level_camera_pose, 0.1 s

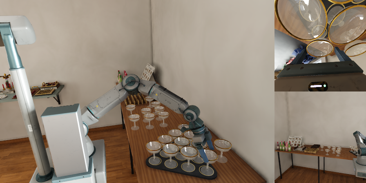R 324 607 768, 35 91 -24, 57 0 82, 99. Base. Camera 729, -2 31 95, 100 6 0
R581652442535591476557500582099 B500500500

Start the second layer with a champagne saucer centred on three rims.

R584644444536591478553500585099
